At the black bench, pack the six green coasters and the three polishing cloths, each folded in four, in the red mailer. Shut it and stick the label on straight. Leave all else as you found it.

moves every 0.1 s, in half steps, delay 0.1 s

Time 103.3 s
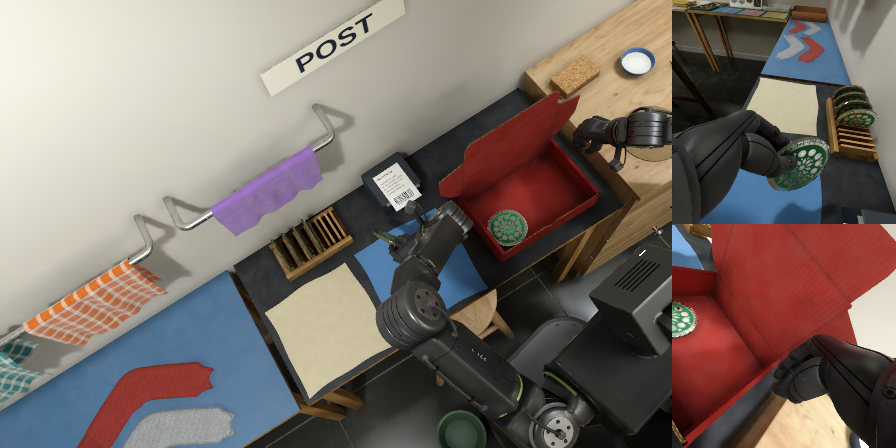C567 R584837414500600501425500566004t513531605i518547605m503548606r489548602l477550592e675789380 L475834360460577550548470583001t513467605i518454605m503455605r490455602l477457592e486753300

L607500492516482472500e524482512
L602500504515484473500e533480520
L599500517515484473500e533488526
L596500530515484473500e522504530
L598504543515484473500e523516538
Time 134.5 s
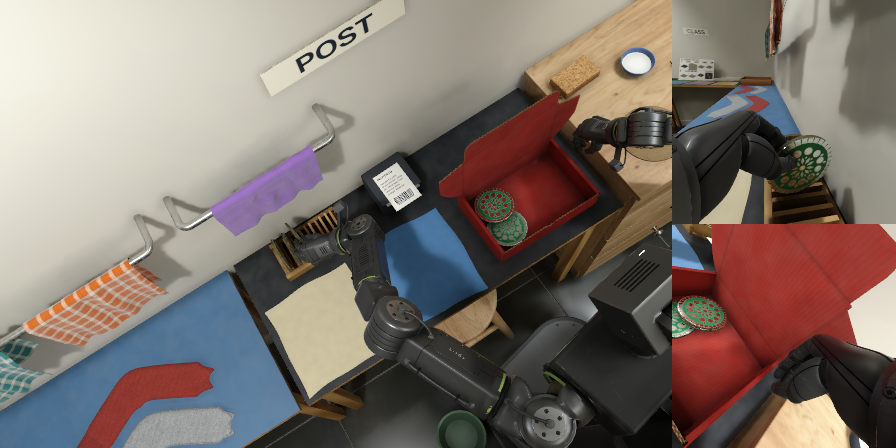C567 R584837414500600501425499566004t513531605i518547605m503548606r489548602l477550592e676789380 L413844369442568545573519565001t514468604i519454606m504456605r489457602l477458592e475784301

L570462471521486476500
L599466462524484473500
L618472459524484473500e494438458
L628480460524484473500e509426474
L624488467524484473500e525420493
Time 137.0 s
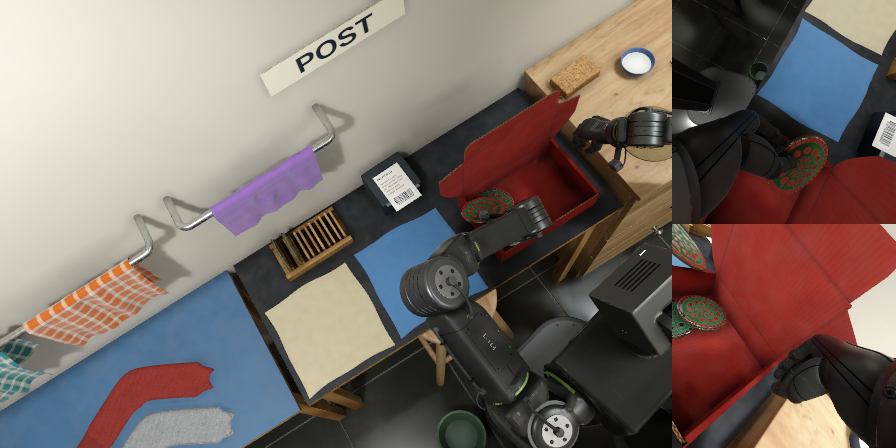C567 R585837414500600501425500567004t513531605i518547605m503548606r489548602l477550592e675790380 L528837375470559575505422563001t513468604i517454606m504456605r490458602l477459592e497758314

L543530527520488477500e482582521
L520542523514492483500e480580514
L504556522512494486500e478586510
L494566522509496492500e485578508
L490566521508496494500
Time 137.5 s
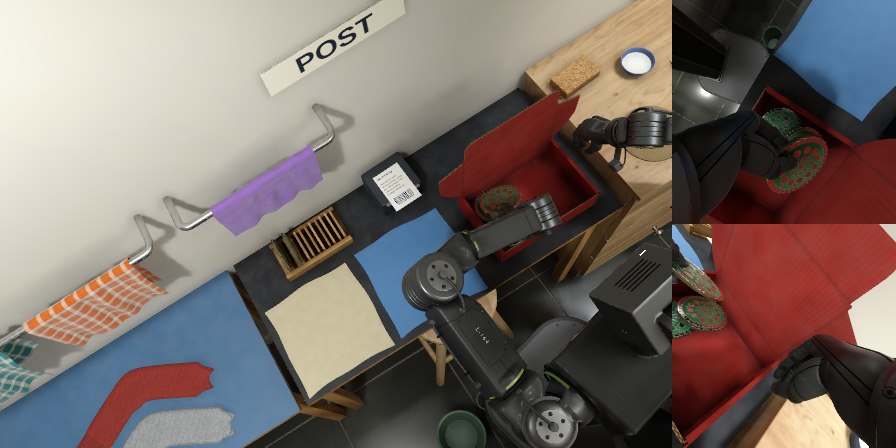C567 R584837414500600501425499566004t513531605i518547605m503548606r489548602l477550592e675789380 L537845382472554580488416553001t513468604i517454606m504456605r490458602l477459592e494774320

L491554516
L494540513504498495500e499542504
L498524506e497530500
Le496522499
hold
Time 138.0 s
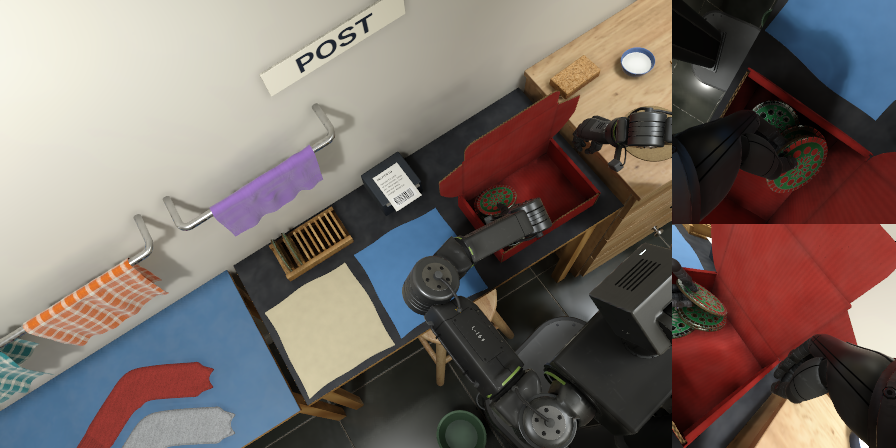C567 R584837414500600501425499566004t513531605i518547605m503548606r489548602l477550592e675790380 L536856386473552581484414549001t513468604i517454606m504456605r490458602l477459592e493785321

L500498497
Lt497484493
hold
L499502502499502504500
L496506505496506507500e508514507
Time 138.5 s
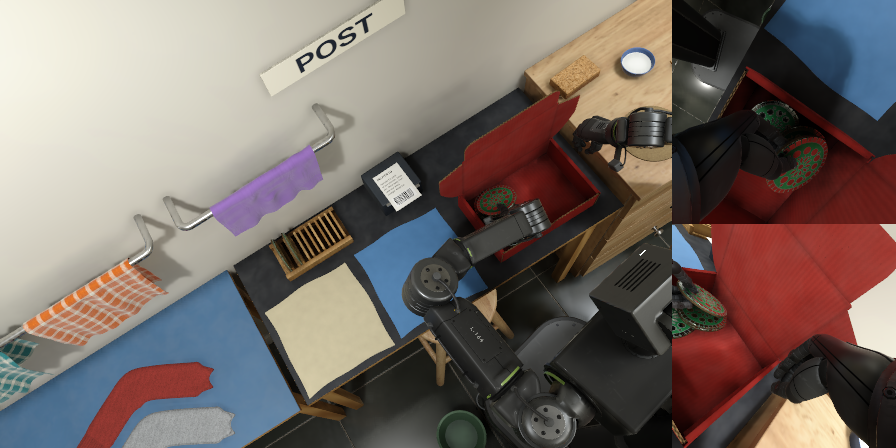C567 R584837414500600501425499566004t513531605i518547605m503548606r489548602l477550592e675790380 L535856386473552581484414549001t513468604i517454606m504456605r490458602l477459592e493786321

L496510507494508510500
L496512507494508510500e509524508
L498512506495508512500e512524510
L496510505495506512500e509524508
L497506503e509516505
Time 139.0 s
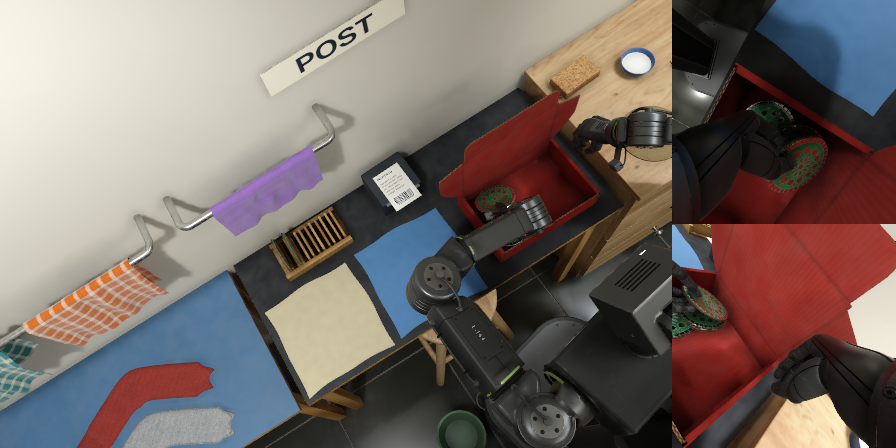C567 R584837414500600501425499566004t513531605i518547605m503548606r489548602l477550592e675790380 L535859388473553580492416553001t513468604i517454606m504456605r490458602l477459592e495790322

L498504499497502503500e505510504
Le502502501
L500500497
hold
Lt499488496i500508497m500502499r500502499
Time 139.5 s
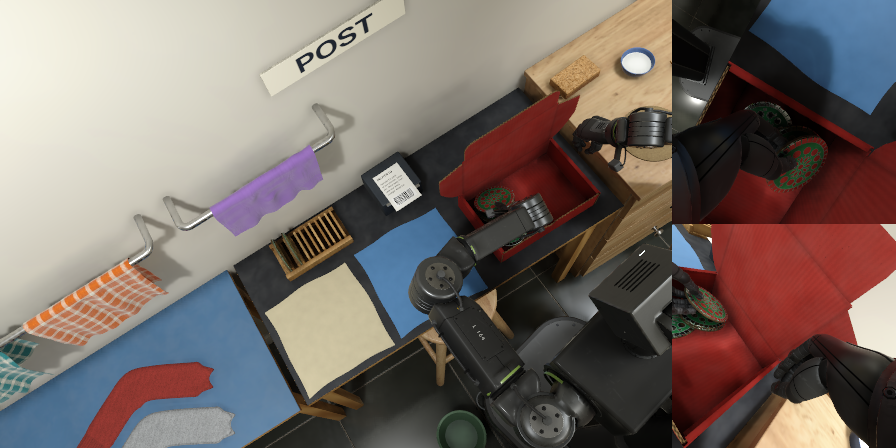C567 R584837414500600501425500566004t513531605i518547605m503548606r489548602l477550592e675790380 L534860389473554580496416555001t513468604i517454606m504456605r490458602l477459592e495792323

Lt499496499i500503499m500501500r500501500
Lt500501500i500499500m500499500r500499500
Li500498500r500499500l500498500
Lt500501500i500498500m500498500r500498500l500497500
Lt500502500i500498500m500497500r500497500l500497500
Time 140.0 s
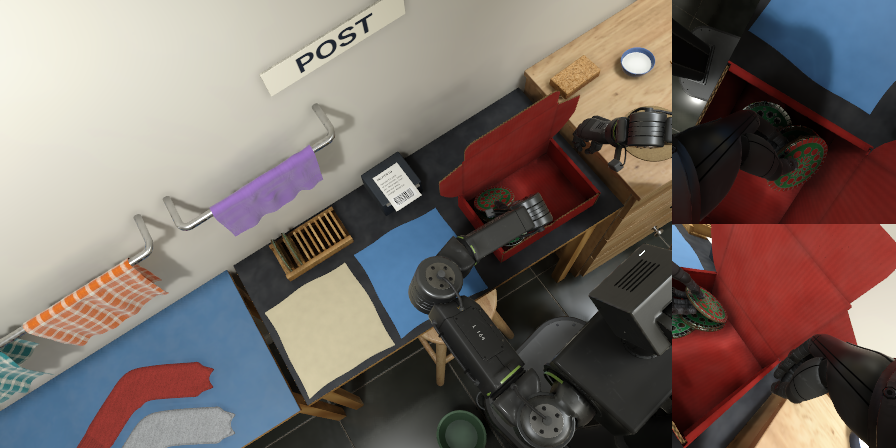C567 R584837414500600501425499566004t513531605i518547605m503548606r489548602l477550592e675790380 L534860389473554580496416555004t513470605i518452606m504455606r489457602l477459592e495792323

Lt500505500i499494500m500493500r500493500l500494500
Lt500504500i500496500r500493500l500489500
Lt500502500r500494500l500491500
Lr500496500l500494500
Lt500501500i500499500m500498500r500497500l500496500
